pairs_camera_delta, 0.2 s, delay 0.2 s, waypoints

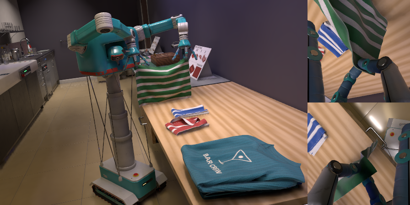R -111 -231 1802, 24 97 -1, -12 4 99, 0, tips 0 -4 119, 83 0 119, 0 4 120, -79 0 121. L 211 -291 1850, 7 100 -4, -16 5 99, 0, tips 0 8 121, 83 0 119, 0 -2 117, -76 0 122. Base. Camera 1357, -11 -95 -29

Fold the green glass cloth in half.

R: position x=+4 y=+18 z=-10 rotation rx=+4.1 ry=-1.0 rz=+0.3 grip=+1 thumb thumb_x=+0 thumb_y=+20 thumb_z=-17 index index_x=+3 index_y=+0 index_z=-2 middle middle_x=+0 middle_y=-31 middle_z=-31 ring ring_x=+0 ring_y=+0 ring_z=+0 | L: position x=+5 y=+17 z=-10 rotation rx=+4.3 ry=-0.3 rz=+1.0 thumb thumb_x=+0 thumb_y=-22 thumb_z=-18 index index_x=+2 index_y=+0 index_z=-1 middle middle_x=+0 middle_y=+25 middle_z=-25 ring ring_x=+0 ring_y=+0 ring_z=+0 | base forward=+1 left=+0 turn_left=+0.0
